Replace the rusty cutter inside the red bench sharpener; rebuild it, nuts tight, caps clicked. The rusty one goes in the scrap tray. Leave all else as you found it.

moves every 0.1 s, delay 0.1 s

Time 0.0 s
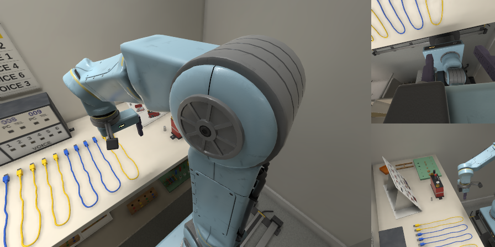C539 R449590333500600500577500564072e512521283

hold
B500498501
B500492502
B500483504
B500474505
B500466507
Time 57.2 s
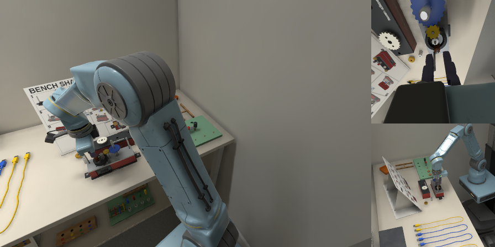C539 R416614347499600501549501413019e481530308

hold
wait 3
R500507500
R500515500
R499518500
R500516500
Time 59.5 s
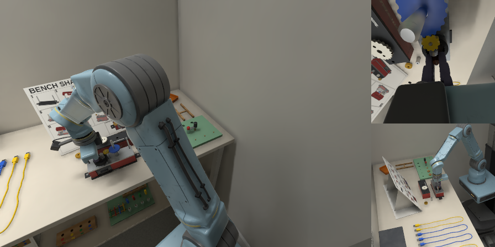C539 R416622346500600500549500413010e479532310

R500478500
R501471503500501500500
R507476515502506500500
R514487530504512501500
R518496541506516502500
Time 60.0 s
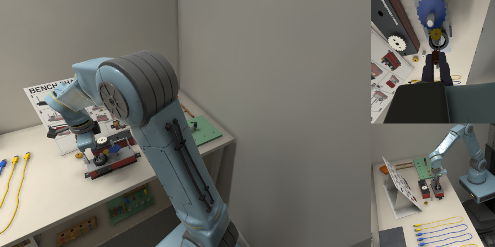C539 R418610351499600502543502410010e482530308

R521500547507519503500e507500510
R522502548507519504500e506501512
R523503549507518504500e504502512
R522503548507518504500e502504512
R522504548507519505500
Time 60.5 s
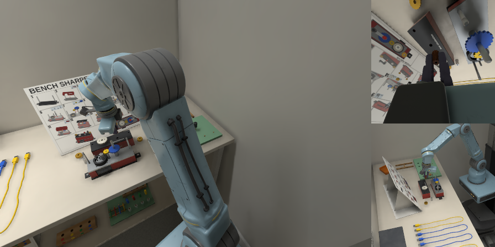C539 R430611376496599515510516402010e485530313

R522505548507518506500
R522505549507518506500
R523505549506518506500
R522505547506518507500
R522505548507518508500
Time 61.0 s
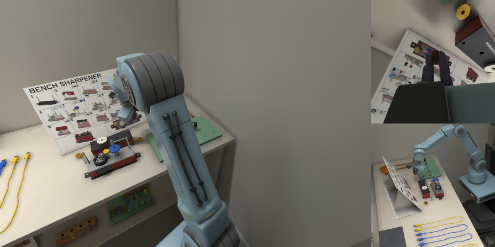C539 R443613402494596529474526407010e485534321

R522505548506517508500
R522506548505514507500
R522506548504510506500
R522506547503506503500e508518532
R522507546501502501500e510521535
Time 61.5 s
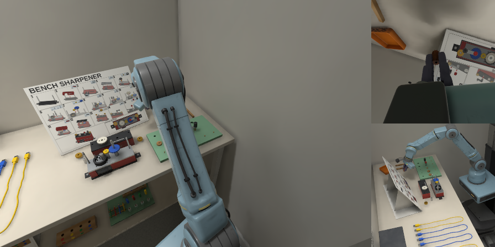C539 R455616428491592539448529420010e485540334

R523507547
R523507547
R522508547
R522509547
R522509545
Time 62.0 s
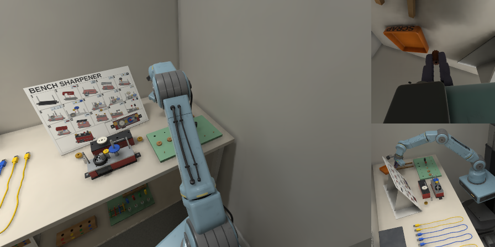C539 R467621453491592539447529420010e490554354

R521508544
R517508537
R513508527
R508504515
hold
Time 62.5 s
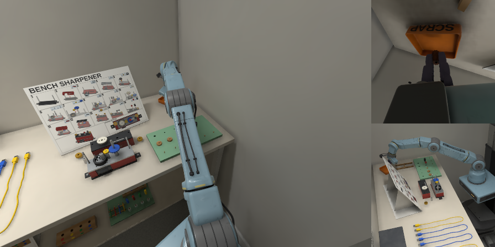C539 R477625472491591539447529420010e495577371

hold
hold
hold
hold
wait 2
R500508502
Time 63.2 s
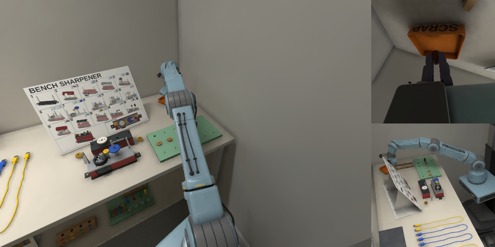C539 R477625473491591540447529420010e496579372

R500516503
R500520504
R500517504
R500514503
R500509502
